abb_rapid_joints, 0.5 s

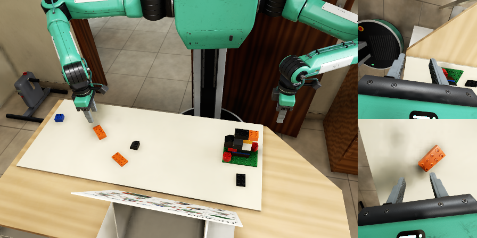R joints 81 90 -95 116 -96 77 -64, 425 -502 88, 0 1 -100, 100 2 0, 52. L joints 74 57 -82 125 79 -90 -32, 459 235 111, 1 0 -100, 98 -18 1, 52. Torso joints 662. Base. Camera 1188 -89 877, -68 -5 -73, -3 100 -5
T_ROB_R: MoveAbsJ [81.2,89.9,-94.7,116.4,-96.1,77.4,-64.1], vmax, fine, tool0;
T_ROB_R: g_MoveTo 51.6;
T_ROB_L: MoveAbsJ [73.9,56.5,-81.8,125.5,79.2,-90.5,-31.9], vmax, fine, tool0;
T_ROB_L: g_MoveTo 51.6;
Set_torso [662.0];
Set_base [0.0,0.0,0.0];

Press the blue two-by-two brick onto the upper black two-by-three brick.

T_ROB_R: MoveAbsJ [78.8,98.0,-96.0,103.6,-92.7,72.5,-87.6], vmax, fine, tool0;
T_ROB_L: MoveAbsJ [74.2,56.5,-81.6,125.5,79.6,-90.8,-31.9], vmax, fine, tool0;
Set_torso [658.5];
Set_base [0.0,0.1,0.0];
